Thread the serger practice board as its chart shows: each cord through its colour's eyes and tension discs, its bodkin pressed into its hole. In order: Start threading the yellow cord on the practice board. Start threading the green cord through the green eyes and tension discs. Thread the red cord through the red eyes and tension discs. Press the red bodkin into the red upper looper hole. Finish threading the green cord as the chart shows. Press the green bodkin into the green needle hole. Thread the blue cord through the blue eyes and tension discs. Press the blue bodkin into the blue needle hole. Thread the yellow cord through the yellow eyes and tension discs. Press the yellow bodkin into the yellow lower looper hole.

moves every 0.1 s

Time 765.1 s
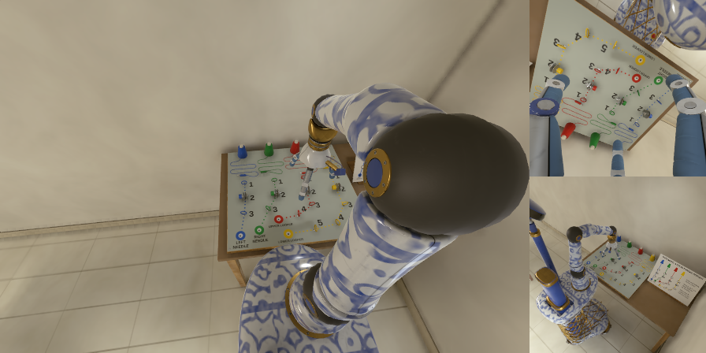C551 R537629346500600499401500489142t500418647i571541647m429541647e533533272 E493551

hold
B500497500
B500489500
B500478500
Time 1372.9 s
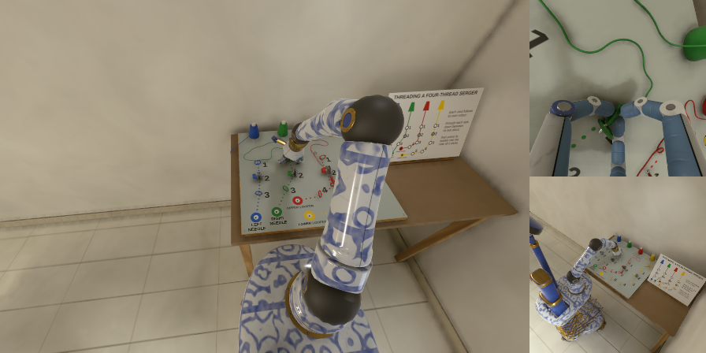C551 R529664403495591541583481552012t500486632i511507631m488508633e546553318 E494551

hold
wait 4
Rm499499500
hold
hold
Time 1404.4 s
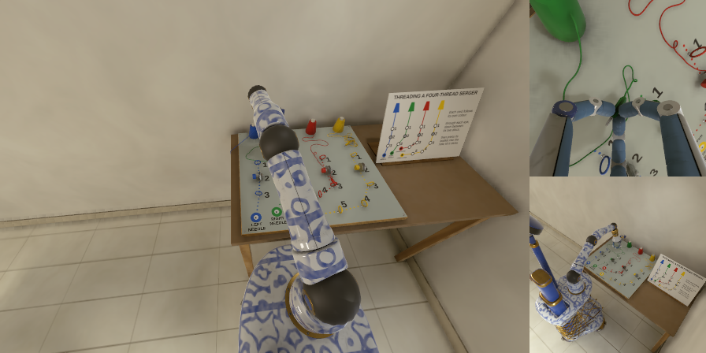C551 R516653414538592498534485407008t500487633i510505631m490508633e507583336 E494551

R490513499496494484500
R491514500497494485500
R492515500498496489500
R493514499498498494500
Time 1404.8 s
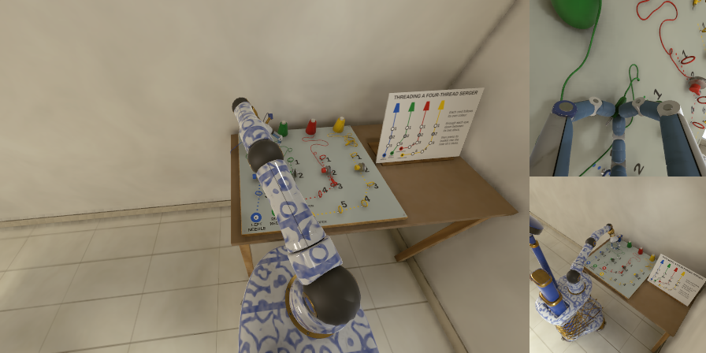C551 R513658414557582498537473411008t500487633i510505631m490508633e500596338 E494551

R495512500499499497500
R498509500
R500505500
hold
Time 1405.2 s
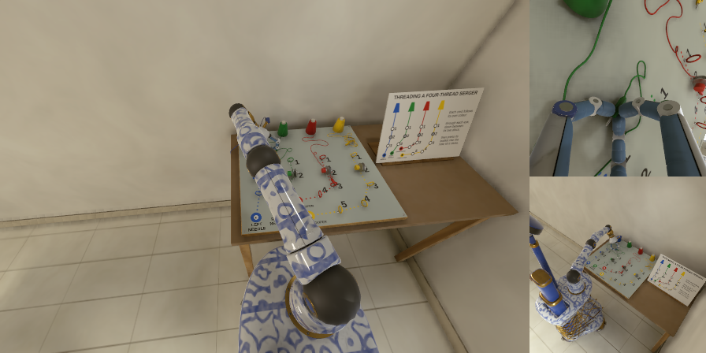C551 R511662414559581498537471412008t500487633i510505631m490508633e499601338 E494551

hold
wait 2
R500500500
R500501500
R500502500
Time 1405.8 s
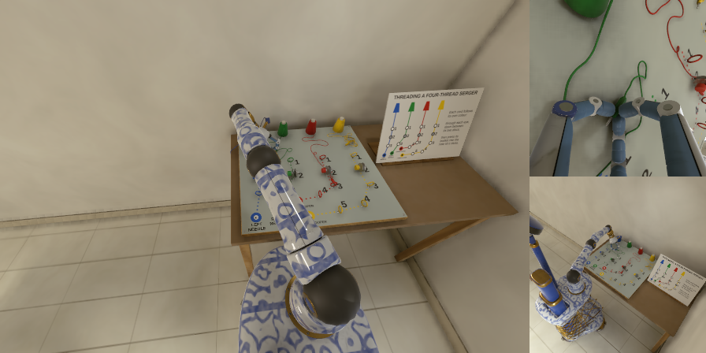C551 R511662414559581498537471412008t500487633i510505631m490508633e499601338 E494551

R500502500
hold
R500502500
hold
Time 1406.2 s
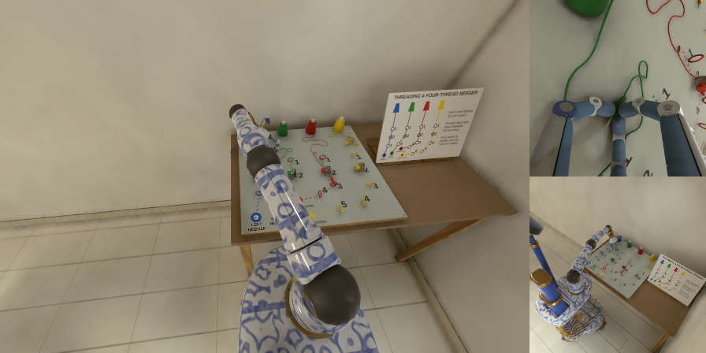C551 R511663414559581498537471411008t500487633i510505631m490508633e499601339 E494551

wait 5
R500501500
hold
hold
hold
Ri500501500m501498499
hold
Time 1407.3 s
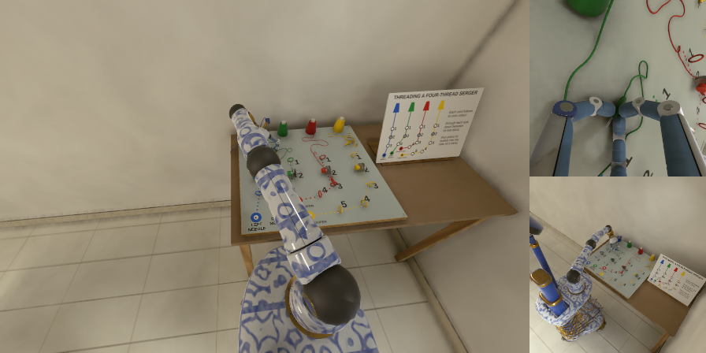C551 R511663414559581498537471411008t500488633i510505631m490508633e499601339 E494551

hold
Rt500501499m501499499
Rt500499500i500499500m500499500
Ri501500500m499500500
Rt500498500i502501500m498501500
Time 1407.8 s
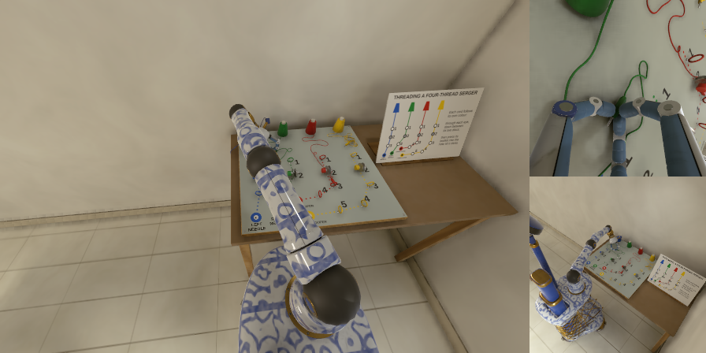C551 R511663414559581498537471411009t500487632i510505631m490508633e499601339 E494551

Rt500498500
Ri501500500
Rt500498501m498500500
Rt500497501
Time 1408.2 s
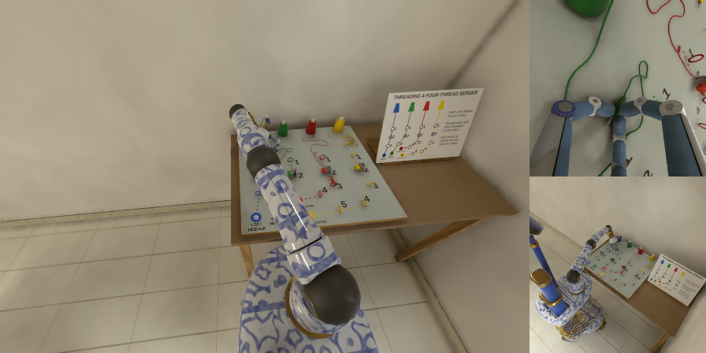C551 R511663414559581498537471411011t500487632i511506631m490509633e499601339 E494551

hold
Rm498500501
hold
Rt500497502
Rm498500501
hold
hold
R500500500
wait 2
Rt500499501
R500500500
Rm500501500
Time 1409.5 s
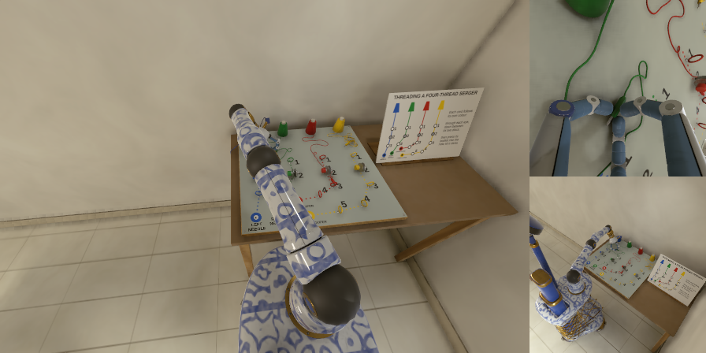C551 R511662414559581498537471412014t500484633i511506631m487509633e499601338 E494551

Rm501500500
Rt500501500
Rt500498500i501501500m499501500
Rm499501500
hold
Rt500498500
Rt500499500
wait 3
Rt500497500i503502501m497501500
Rm497500500
Rt500497500i503502501m497500499
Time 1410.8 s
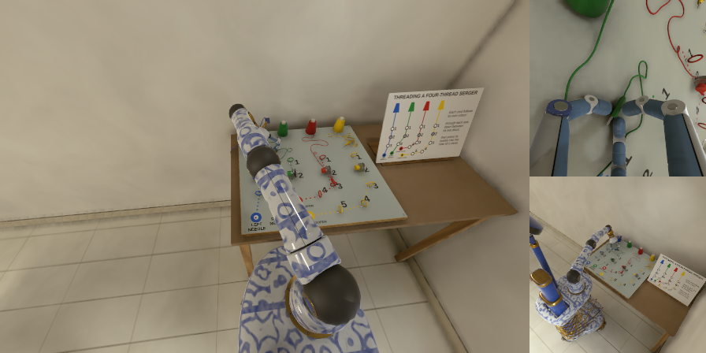C551 R511662414559581498537471412019t500482632i514508632m485511633e499601339 E494551

Rm498499499
hold
hold
Rm499499501
hold
Rt500499501m498499501
hold
hold
Rm498499500
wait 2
R500500500t500500501m499499500
R501499499
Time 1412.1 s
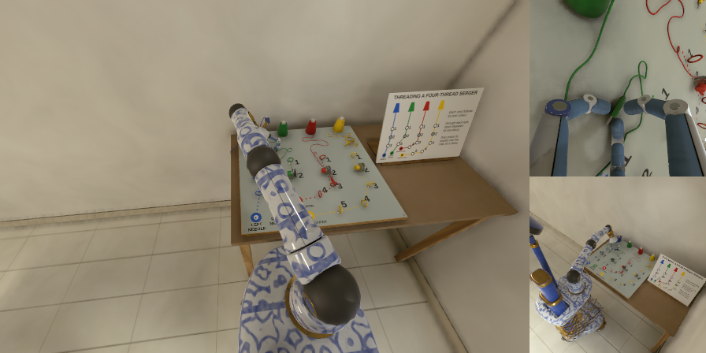C551 R511662414559581498537471412022t500480633i516509632m483509632e499601338 E494551

R501497499
R501493500
R502487500t500501499m500501500
R504482499499499500500m501501500
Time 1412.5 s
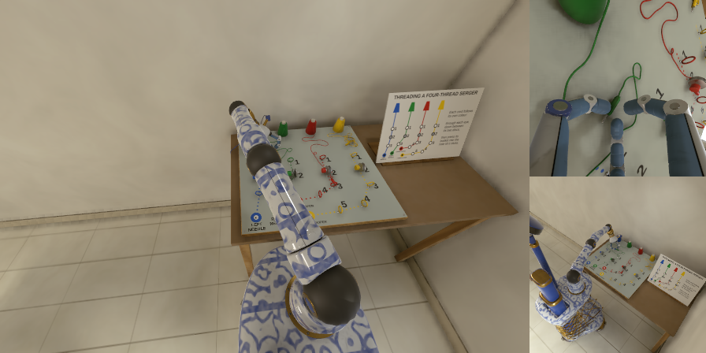C551 R512658414559581498537471412022t500481633i516509632m483509632e499599338 E494551

R509480496498496502500
R514480495496493504500
R514483495494490506500
R512489496493487507500
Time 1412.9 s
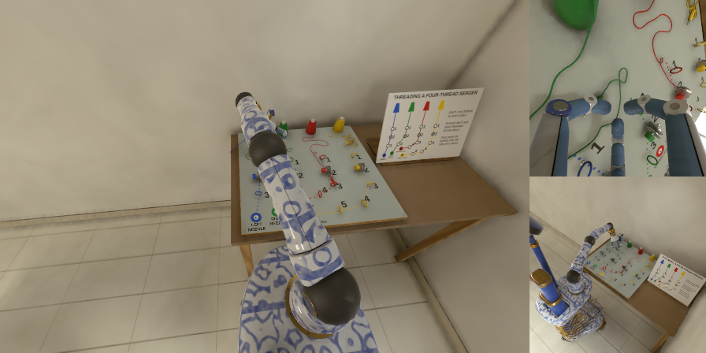C551 R517651412553585499550468419021t500481632i516509632m484509632e501586335 E494551

R510493496493486508500
R509494496493485508500
R509495497494485508500
R508495498495485508500
